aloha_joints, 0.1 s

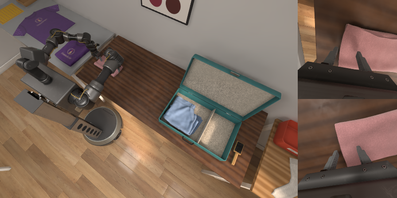R joints 97 2 -127 79 -51 14 -6, 563 -51 40, 0 8 -100, 6 99 8, 56. L joints 88 25 -107 80 -68 4 142, 580 209 40, 0 -8 -100, -7 -99 8, 57. Torso joints 732. Base. Camera 6 -833 1261, 33 23 -92, 51 -86 -3
[1.538, 0.437, -1.868, 1.404, -1.191, 0.070, 2.478, 0.52, 1.692, 0.030, -2.209, 1.381, -0.884, 0.243, -0.105, 0.51, 0.732, 0.000, 0.000, 0.000]

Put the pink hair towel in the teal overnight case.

[1.524, 0.428, -1.874, 1.381, -1.185, 0.069, 2.467, 0.52, 1.675, 0.024, -2.215, 1.365, -0.877, 0.237, -0.111, 0.51, 0.732, 0.000, 0.000, 0.000]
